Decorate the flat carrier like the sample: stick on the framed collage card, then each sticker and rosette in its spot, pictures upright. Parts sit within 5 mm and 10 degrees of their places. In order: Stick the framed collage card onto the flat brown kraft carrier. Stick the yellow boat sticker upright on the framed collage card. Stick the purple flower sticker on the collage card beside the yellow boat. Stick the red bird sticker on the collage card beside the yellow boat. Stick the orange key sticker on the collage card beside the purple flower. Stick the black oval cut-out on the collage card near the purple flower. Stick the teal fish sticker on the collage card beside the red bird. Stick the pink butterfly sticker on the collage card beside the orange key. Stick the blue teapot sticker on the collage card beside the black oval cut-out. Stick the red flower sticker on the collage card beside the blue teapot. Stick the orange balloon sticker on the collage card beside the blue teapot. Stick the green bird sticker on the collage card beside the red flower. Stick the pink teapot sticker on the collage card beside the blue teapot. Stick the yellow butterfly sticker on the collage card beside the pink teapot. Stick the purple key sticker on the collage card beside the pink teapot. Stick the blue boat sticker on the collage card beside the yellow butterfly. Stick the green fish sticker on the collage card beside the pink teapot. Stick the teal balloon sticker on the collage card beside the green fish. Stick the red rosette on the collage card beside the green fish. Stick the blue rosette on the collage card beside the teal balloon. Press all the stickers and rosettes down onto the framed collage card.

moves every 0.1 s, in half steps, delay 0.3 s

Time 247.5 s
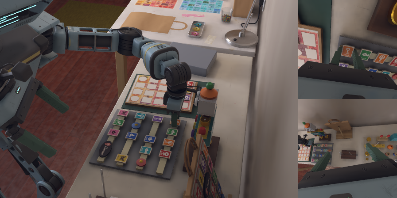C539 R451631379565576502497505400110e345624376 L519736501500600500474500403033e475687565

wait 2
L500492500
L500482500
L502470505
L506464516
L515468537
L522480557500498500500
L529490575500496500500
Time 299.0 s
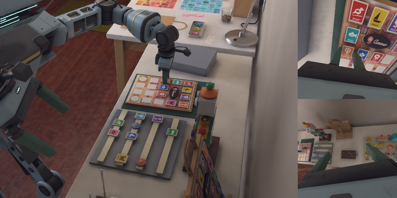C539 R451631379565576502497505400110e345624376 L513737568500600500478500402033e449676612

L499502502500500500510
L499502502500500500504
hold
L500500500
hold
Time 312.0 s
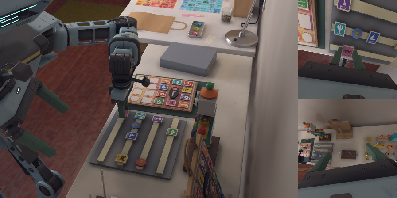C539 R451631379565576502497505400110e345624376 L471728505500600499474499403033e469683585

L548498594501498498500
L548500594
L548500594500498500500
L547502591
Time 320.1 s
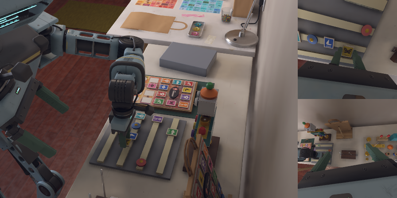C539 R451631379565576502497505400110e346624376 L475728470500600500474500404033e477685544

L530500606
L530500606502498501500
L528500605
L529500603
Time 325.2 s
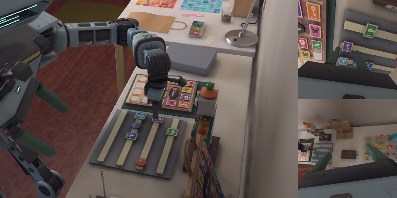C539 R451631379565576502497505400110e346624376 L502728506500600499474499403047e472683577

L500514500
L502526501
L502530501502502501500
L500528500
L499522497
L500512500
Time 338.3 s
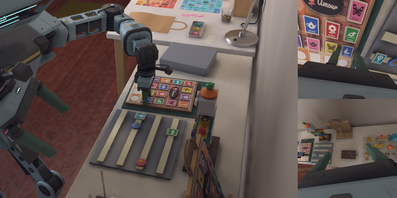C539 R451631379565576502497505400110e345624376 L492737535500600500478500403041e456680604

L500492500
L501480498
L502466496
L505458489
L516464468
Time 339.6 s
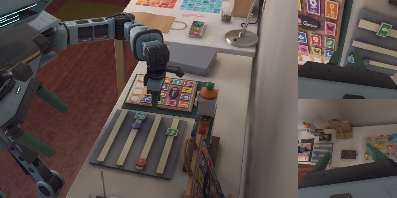C539 R451631379565576502497505400110e345623376 L502727514500600500476500403040e469682584

L531506431
L521508455501502498500
L513506475501502498503
L506504490
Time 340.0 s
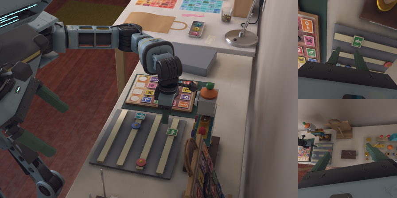C539 R451631379565576502497505400110e345624376 L512727494500600500475500403044e476682563

hold
hold
hold
hold
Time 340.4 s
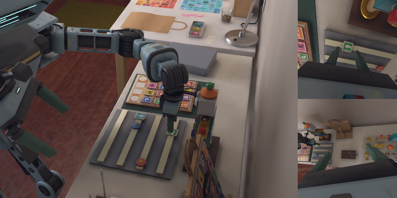C539 R451631379565576502497505400110e345624376 L515728488500600500474500403047e477683555

hold
L500514500
L500528500
L500532500
L501526498
L500520500
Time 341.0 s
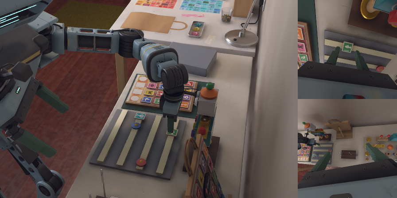C539 R451631379565576502497505400110e345624376 L515729488500600500474500403047e477683555

L500514500
hold
hold
L500500500500500500482
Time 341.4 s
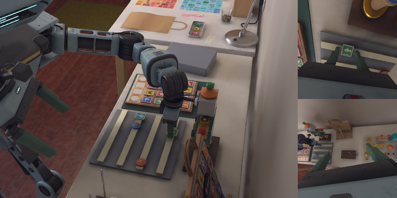C539 R451631379565576502497505400110e345624376 L515735487500600500474500403047e477686555

hold
hold
hold
hold
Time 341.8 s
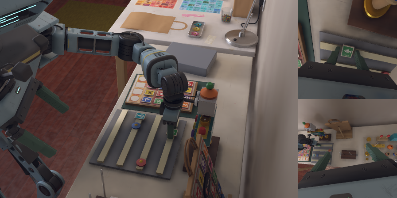C539 R451631379565576502497505400110e345624376 L515736487500600500474500403043e477686555

L500500500500500500494
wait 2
L500490500
L499478502
L496466509
L491462522
L482470549
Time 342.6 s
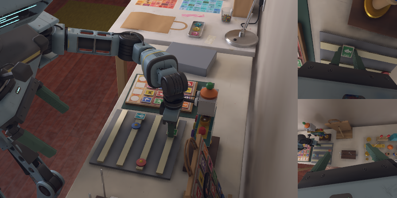C539 R451631379565576502497505400110e345624376 L515735488500600500474500403033e477686555

L472484573
L465494589499498502500e480492596
L464498598e473486601
L462500601
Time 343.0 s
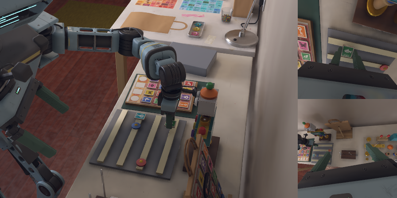C539 R451631379565576502497505400110e345624376 L513728493501600500474500403033e476683561

L460500600500498500500
L460498602
L460498600501498503500
L463500599
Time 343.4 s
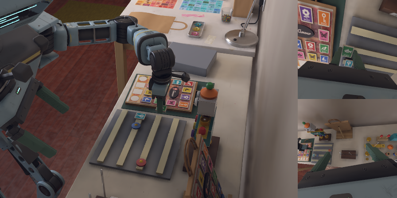C539 R451632379565576502497505400110e346624376 L505728514500600500475500403033e470682583

L464500598
L464498598500498500500
L463500595
L467506586
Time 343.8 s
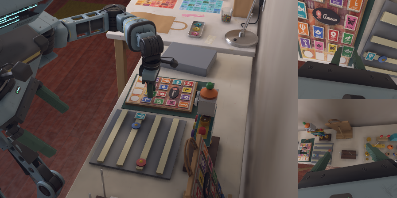C539 R451631379565576502497505400110e346624376 L496728536500600500476500403033e457678603

L473512569
L485514541
L494512519
L498508506
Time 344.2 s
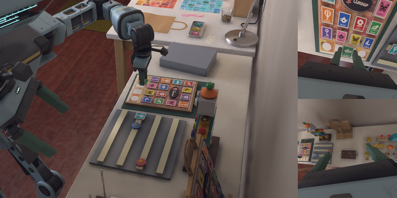C539 R451631379565576502497505400110e346624376 L488728556500600500477500403033e440672618

hold
hold
hold
L502512501
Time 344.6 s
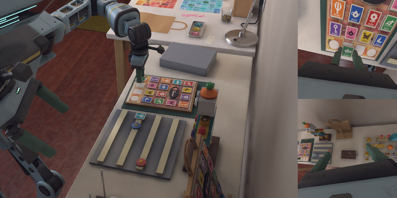C539 R451631379565576502497505400110e346624376 L485731562500600500477500403033e435669621

L502526501
L500530500
L500526500
L500518500
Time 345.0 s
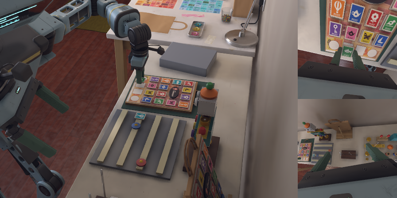C539 R451631379565576502497505400110e346624376 L486733562500600500477500403033e435669621

L500510500
hold
hold
hold
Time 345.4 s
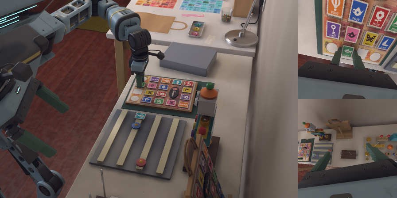C539 R451631379565576502497505400110e346624376 L486737562500600500477500403033e436670621

L500500500500500500510
L500500500500498500504
hold
L502498501500500500500
hold
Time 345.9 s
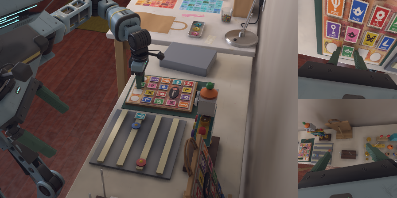C539 R451631379565576502497505400110e346624376 L486738562500600500477500403043e436670620

L500500500
hold
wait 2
L500492500
L501480498
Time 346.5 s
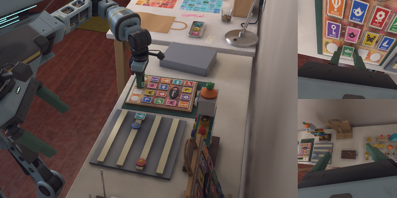C539 R451631379565576502497505400110e346624376 L486737562500600500478500402037e436670620

L500466496
L500458489
L500462468
L500472442500502500503
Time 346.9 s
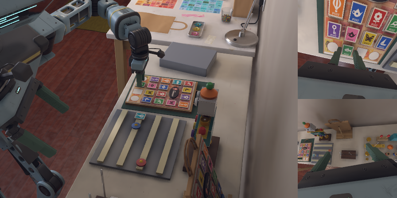C539 R451631379565576502497505400110e346624376 L486734562500600500478500403037e436670621

L500486418
L501498405500502500500
L500502400e571524439
L499502402500502500504e568520431
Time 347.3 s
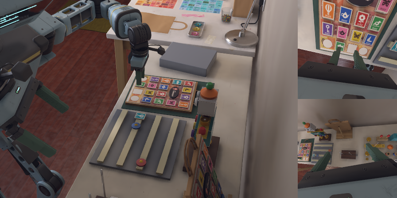C539 R451631379565576502497505400110e346624376 L486727553500600500477500403040e440671618

L499498398
L497502397
L501502405498502499500
L500506422
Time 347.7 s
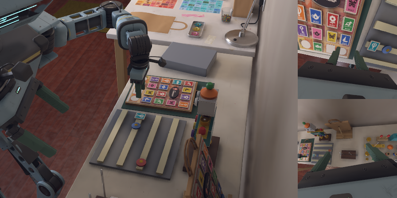C539 R451631379565576502497505400110e346624376 L486727531500600501475501403044e456677605

L498508447
L499508471500500500503
hold
hold
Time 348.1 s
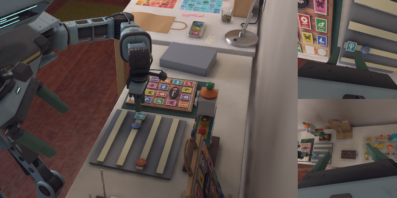C539 R451631379565576502497505400110e346624376 L486728512500600500475500403044e467682588

hold
L500500500
hold
hold
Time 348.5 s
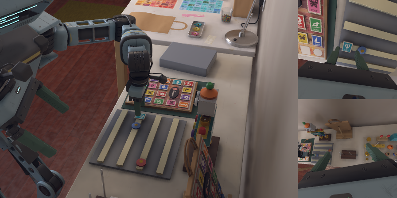C539 R451631379565576502497505400110e346624376 L486728510500600500475500403047e469683585

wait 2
L500514500500502500500
L502528501
L501532503
L499528502
L500520500
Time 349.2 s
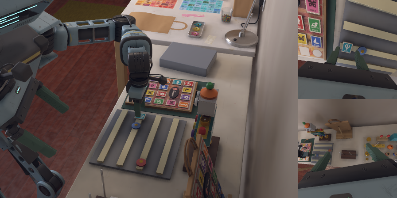C539 R451631379565576502497505400110e346624376 L486730510500600500474500404047e469683585

L500514500
hold
hold
L500500500500500500482
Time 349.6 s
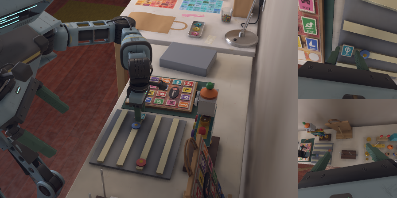C539 R451631379565576502497505400110e346624376 L486736510500600500474500403047e468685585

hold
hold
hold
hold
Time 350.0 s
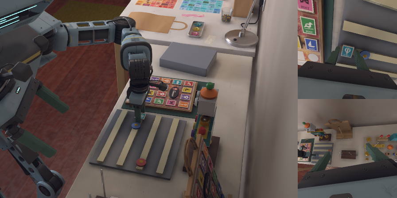C539 R451631379565576502497505400110e346624376 L486736510500600500474500403040e468685585

L498500499500500500494
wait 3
L502492501
L501482503
L501468509
L499462519
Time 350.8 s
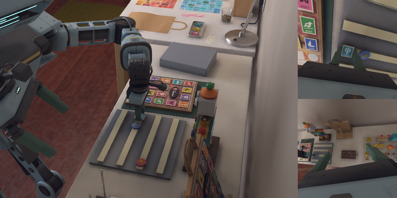C539 R451631379565576502497505400110e346624376 L486736510500600500474500404033e468686585

L498470542
L496482568500498500500
L495490585
L494496593499498502500
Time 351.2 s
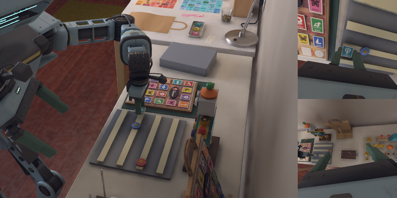C539 R451631379565576502497505400110e346624376 L486729513500600500474500404033e468683587

L492500596499496502500
L493500595
L495506585502498501500
L496510568502498501500
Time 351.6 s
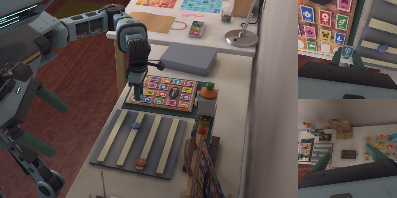C539 R451631379565576502497505400110e346624376 L485728530500600500475500403033e458679602

L498512542
L500512520
L500508506
hold
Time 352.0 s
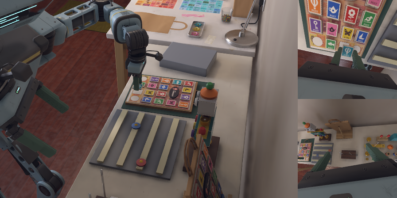C539 R451631379565576502497505400110e346624376 L483729549500600500477500403033e445674615

hold
hold
L500512500
L500524500
L500528500
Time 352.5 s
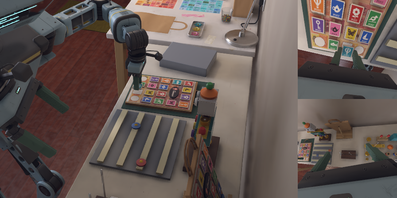C539 R451631379565576502497505400110e346624376 L483731550500600500477500403033e443673616

L500526500
L500520500
L500512500
hold
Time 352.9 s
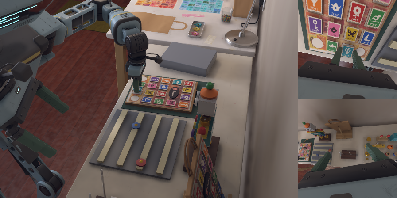C539 R451631379565576502497505400110e346624376 L483735550499600500477500403033e443673616

hold
L500502500
L500500500500500500510
L500500500500500500504
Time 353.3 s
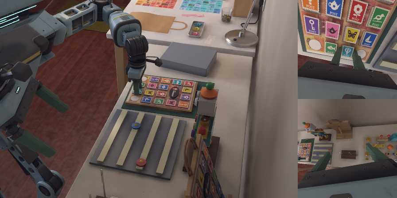C539 R451631379565576502497505400110e346624376 L483737550500600500477500403033e443674616

hold
hold
hold
hold
L500490500
